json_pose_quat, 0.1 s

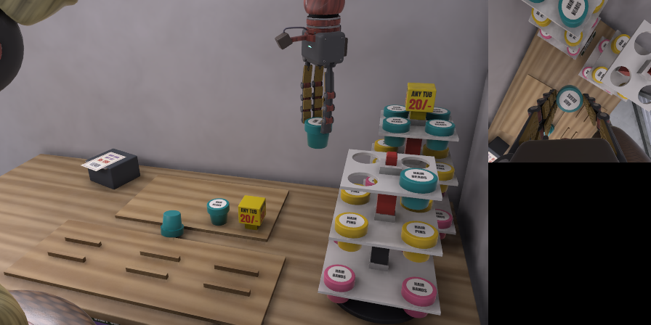R 687 -245 317, 1 1 -100, -73 -68 -1, 56. Base. Camera -122 -487 618, 80 42 -43, 45 -89 -4
{"arm": {"position": [0.687, -0.245, 0.317], "rotation": [0.004, -0.916, 0.400, -0.001], "gripper": 0.056}, "base": [0.000, 0.000, 0.000]}

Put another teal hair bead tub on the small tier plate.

{"arm": {"position": [0.674, -0.269, 0.333], "rotation": [0.000, -0.835, 0.550, -0.001], "gripper": 0.053}}
